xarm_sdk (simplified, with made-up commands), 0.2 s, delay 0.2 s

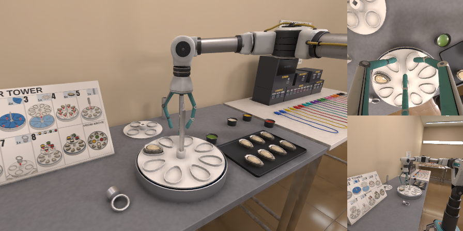R 631 -77 928, 1 0 -100, -96 -28 -1, 57, tips 0 -35 199, 30 17 200, -30 18 200. Base. Camera 185 405 1253, 65 -65 -38, -70 -71 1
arm.set_servo_cartesian([630.5, -76.8, 928.1, -179.2, -0.3, -73.5])
arm.set_gripper_position(279)
arm.move_thumb(0.0, -35.2, 199.5)
arm.move_index(30.3, 17.2, 199.5)
arm.move_middle(-30.5, 17.7, 199.7)
base.move(0.0, 0.0, 0.0)

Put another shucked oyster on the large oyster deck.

arm.set_servo_cartesian([531.6, -164.2, 923.4, -179.9, -0.1, -86.9])
arm.set_gripper_position(280)
arm.move_thumb(0.0, -35.3, 199.5)
arm.move_index(30.5, 17.3, 199.5)
arm.move_middle(-30.6, 17.9, 199.8)
base.move(-0.1, 0.0, 0.0)
